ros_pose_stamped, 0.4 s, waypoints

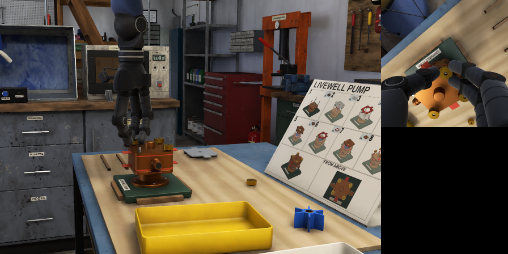R 529 68 134, 0 0 -100, 77 64 0, 14, tips 0 -20 176, 15 17 177, -15 18 178. Base. Camera 152 -927 331, 47 87 -16, 88 -47 1
pose: {position: {x: 0.5294, y: 0.0684, z: 0.1341}, orientation: {x: 0.427, y: 0.904, z: 0.000, w: 0.001}}
gripper: {position: 0.0145}
thumb: {thumb_x: 0.0000, thumb_y: -0.0199, thumb_z: 0.1761}
index: {index_x: 0.0152, index_y: 0.0166, index_z: 0.1773}
middle: {middle_x: -0.0152, middle_y: 0.0175, middle_z: 0.1778}
base: {forward: 0.0000, left: 0.0000, turn_left: 0.000}

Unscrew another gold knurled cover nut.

pose: {position: {x: 0.5311, y: 0.0673, z: 0.1340}, orientation: {x: 0.054, y: 0.999, z: 0.002, w: 0.002}}
gripper: {position: 0.0006}
thumb: {thumb_x: 0.0000, thumb_y: -0.0132, thumb_z: 0.1734}
index: {index_x: 0.0152, index_y: 0.0127, index_z: 0.1762}
middle: {middle_x: -0.0152, middle_y: 0.0125, middle_z: 0.1758}
